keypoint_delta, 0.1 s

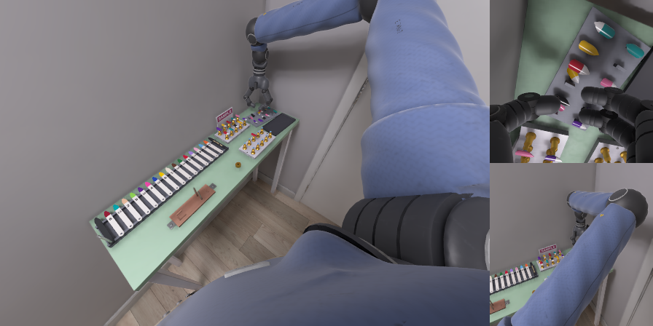R 71 517 841, 0 100 -9, 91 -4 -41, 23, tips 0 -25 158, 15 21 159, -15 21 160. Base. Camera 571, 0 77 64, 100 0 0

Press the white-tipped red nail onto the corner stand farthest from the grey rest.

R501512501503500497495500501t500501501i500501501m500501501 B500500500
